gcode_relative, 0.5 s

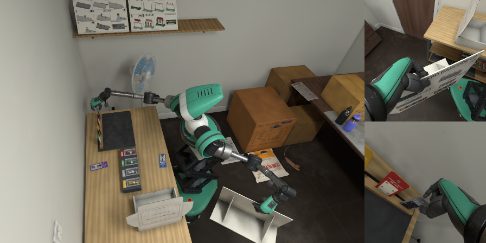R 609 -641 131, -2 -25 -97, 98 -20 3, 13, tips 15 27 124, 15 67 126, 6 44 74, -10 40 66, -21 39 60. L -16 624 228, 4 -56 -83, -83 -47 28, 0, tips 15 -39 124, 22 -51 126, 4 -52 125, -12 -50 122, -28 -48 109. Base. Camera 752 961 1553, -37 -60 -71, -88 46 7

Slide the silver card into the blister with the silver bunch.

T1 G91 G1 X0.0 Y0.0 Z0.0 A0.0 B0.0 C0.0 S3.7
T1 M100 (thumb) -0.1 6.1 0.0
T1 M100 (index) 0.7 -7.8 0.1
T2 M100 (little) 0.4 1.2 -0.4
